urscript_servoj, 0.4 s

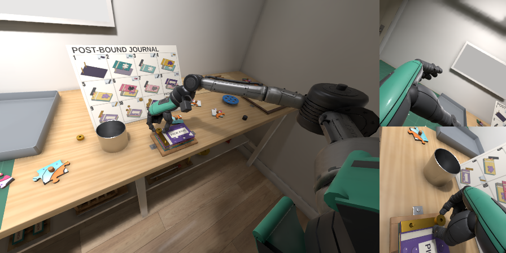R joints 108 69 -102 100 107 -48 -28, 553 -249 54, -2 0 -100, 61 79 -1, 13, tips 16 28 124, 15 67 125, 7 45 69, -10 42 62, -21 40 56. L joints -10 12 70 140 104 -57 26, 364 393 286, 69 -71 -14, -69 -60 -41, 96, tips 15 12 123, 21 -106 124, 4 -106 125, -13 -107 122, -28 -104 102. Torso joints 152. Base. Head -37 29. Camera 181 -54 439, 56 -52 -64, -58 -80 15
servoj([1.8769, 1.2069, -1.7768, 1.7521, 1.8693, -0.8422, -0.4970]) # right
rq_move(221) # right
set_thumb([0.016, 0.028, 0.124]) # right
set_index([0.015, 0.067, 0.125]) # right
set_middle([0.007, 0.045, 0.069]) # right
set_ring([-0.010, 0.042, 0.062]) # right
set_little([-0.021, 0.040, 0.056]) # right
servoj([-0.1748, 0.2107, 1.2233, 2.4499, 1.8133, -0.9872, 0.4516]) # left
rq_move(0) # left
set_thumb([0.015, 0.012, 0.123]) # left
set_index([0.021, -0.106, 0.124]) # left
set_middle([0.004, -0.106, 0.125]) # left
set_ring([-0.013, -0.107, 0.122]) # left
set_little([-0.028, -0.104, 0.102]) # left
set_torso([0.152])
set_base([0.000, 0.000, 0.0000])
set_head([-0.6401, 0.5084])

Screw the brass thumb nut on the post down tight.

rq_move(246) # right
set_thumb([0.000, 0.035, 0.124]) # right
set_index([0.030, 0.059, 0.125]) # right
set_middle([0.007, 0.045, 0.068]) # right
set_little([-0.021, 0.040, 0.055]) # right
